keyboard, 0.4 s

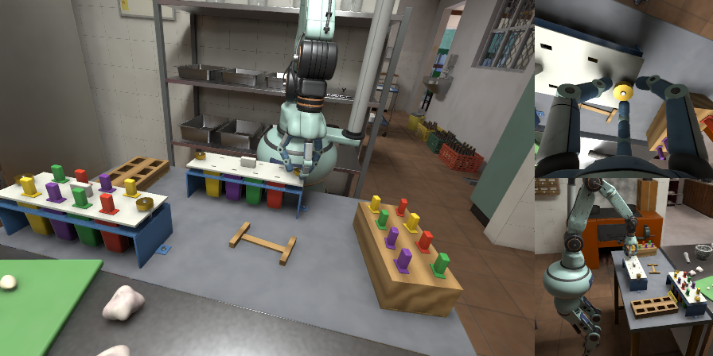R 105 270 594, 0 100 0, 90 -1 -44, 39, tips 0 -27 146, 24 14 146, -23 14 146. Base. Camera 383, 4 45 89, 100 -8 0

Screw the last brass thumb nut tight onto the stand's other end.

> q38 x8 thumb 0 4 0 index -4 -2 0 middle 2 -1 0
